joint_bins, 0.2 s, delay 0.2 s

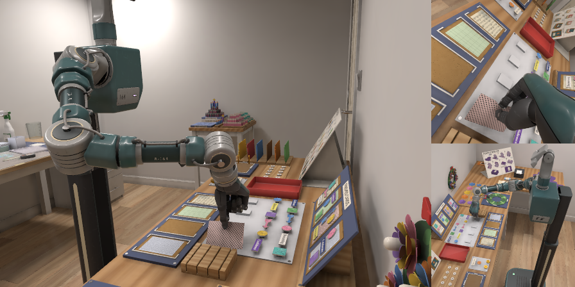R joints 41 46 -49 81 83 -75 -67, 522 -216 48, -1 -17 -98, 5 98 -17, 0, tips 15 39 124, 17 50 125, 6 44 66, -10 41 59, -21 40 54. Torso joints 776. Base. Camera 740 -919 420, -31 93 -21, 95 31 -4

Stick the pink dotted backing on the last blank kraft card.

114 144 133 157 129 136 146 0 128 128 128 128 128 128 128 128 128 128 128 128 128 128 128 128 128 128 128
